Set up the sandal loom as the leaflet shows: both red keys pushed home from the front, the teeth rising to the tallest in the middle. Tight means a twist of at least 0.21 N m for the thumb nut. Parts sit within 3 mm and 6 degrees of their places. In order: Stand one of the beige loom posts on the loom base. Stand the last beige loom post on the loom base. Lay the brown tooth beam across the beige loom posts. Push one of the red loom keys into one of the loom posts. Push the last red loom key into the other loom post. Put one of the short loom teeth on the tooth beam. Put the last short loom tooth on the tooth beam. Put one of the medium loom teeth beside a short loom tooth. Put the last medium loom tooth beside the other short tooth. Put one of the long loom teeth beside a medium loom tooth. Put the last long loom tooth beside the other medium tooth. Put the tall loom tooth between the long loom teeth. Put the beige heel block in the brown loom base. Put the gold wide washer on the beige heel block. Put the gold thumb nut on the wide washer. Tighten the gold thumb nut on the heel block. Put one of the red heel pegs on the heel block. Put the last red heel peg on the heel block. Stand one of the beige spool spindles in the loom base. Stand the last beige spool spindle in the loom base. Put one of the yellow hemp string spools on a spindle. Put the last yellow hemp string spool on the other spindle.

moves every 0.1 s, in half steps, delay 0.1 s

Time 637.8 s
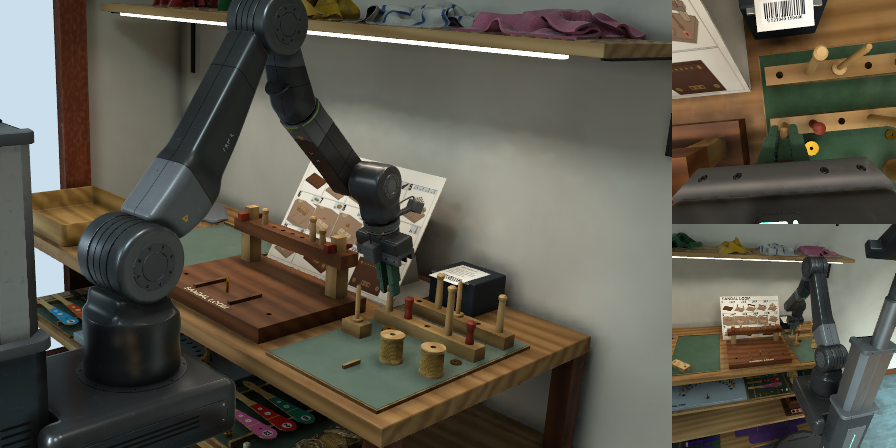C515 R535638637519597518567501426015e474510595

R497438500
R492428507
R480416517
R464408531
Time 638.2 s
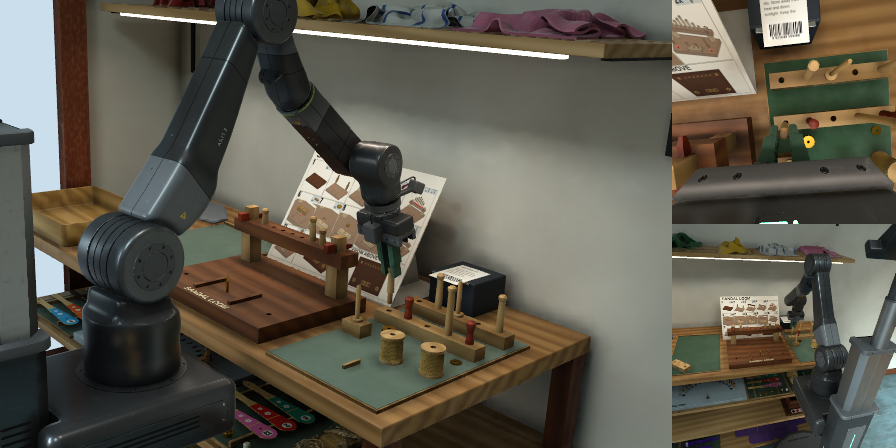C515 R534626638519597518567501426015e468505590

R452408541
R444416551
R438426556
R435434561
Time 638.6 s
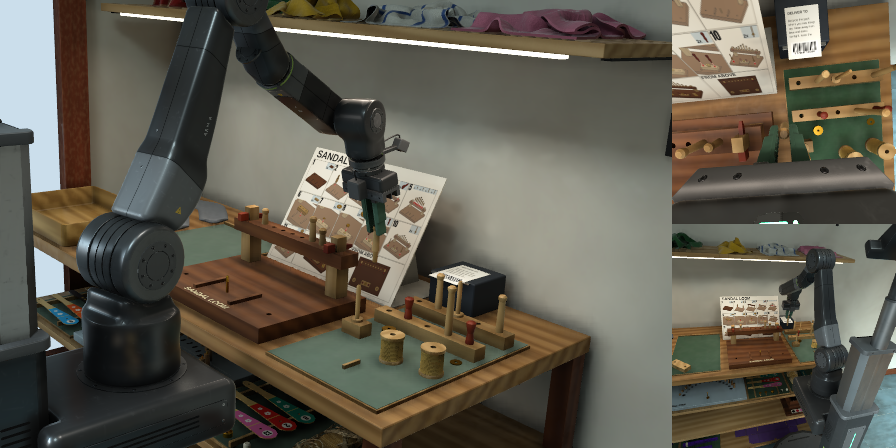C515 R525607646519597518567500426015e457498585

R431440563
R425450567
R423460570
R421472573
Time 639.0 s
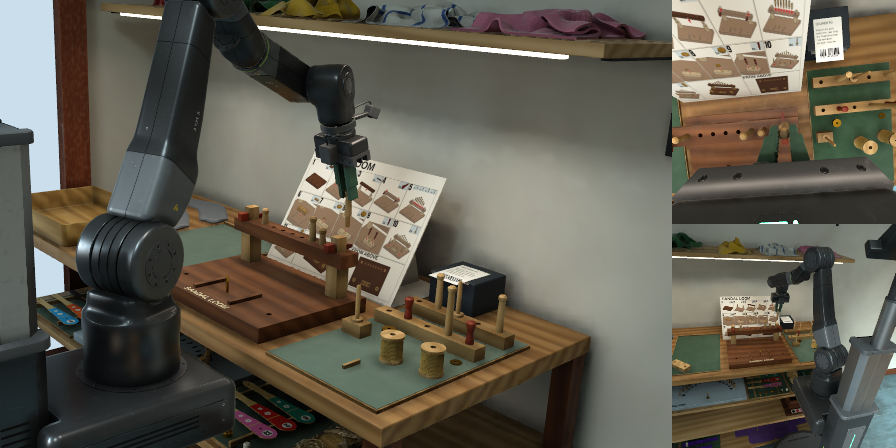C515 R510594660519597518567500426015e449496584

R419488575
R419500575
R421514573
R421524573
